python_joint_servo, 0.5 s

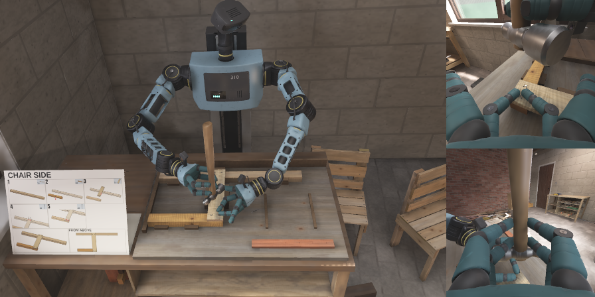R joints 56 34 -54 79 129 -20 21, 680 -45 204, 60 80 0, 80 -60 1, 16, tips 18 -16 130, 19 16 131, -19 17 131, -19 -17 130. L joints 89 17 -124 54 -142 -35 -31, 677 -24 92, 40 -89 -24, -91 -40 -3, 112, tips 19 92 115, 19 -93 115, -19 -8 131, -19 9 130. Torso joints 611. Base. Camera 1608 74 1083, -79 -6 -61, -3 100 -6
right.servo_j([0.975, 0.591, -0.946, 1.378, 2.245, -0.356, 0.373])
right.gripper.move(0.016)
right.move_thumb(0.018, -0.016, 0.130)
right.move_index(0.019, 0.016, 0.131)
right.move_middle(-0.019, 0.017, 0.131)
right.move_ring(-0.019, -0.017, 0.130)
left.servo_j([1.557, 0.294, -2.170, 0.937, -2.475, -0.603, -0.545])
left.gripper.move(0.112)
left.move_thumb(0.019, 0.092, 0.115)
left.move_index(0.019, -0.093, 0.115)
left.move_middle(-0.019, -0.008, 0.131)
left.move_ring(-0.019, 0.009, 0.130)
torso.move(0.611)
base.move(0.000, 0.000, 0.000)

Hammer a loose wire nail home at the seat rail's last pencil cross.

right.servo_j([1.021, 0.693, -0.936, 1.448, 2.245, -0.386, 0.463])
right.gripper.move(0.001)
right.move_thumb(0.018, 0.008, 0.118)
right.move_index(0.020, -0.021, 0.108)
right.move_middle(-0.018, -0.021, 0.107)
right.move_ring(-0.018, 0.020, 0.108)
left.servo_j([1.763, 0.412, -2.338, 1.129, -2.562, -0.649, -0.383])
left.move_ring(-0.019, 0.008, 0.131)
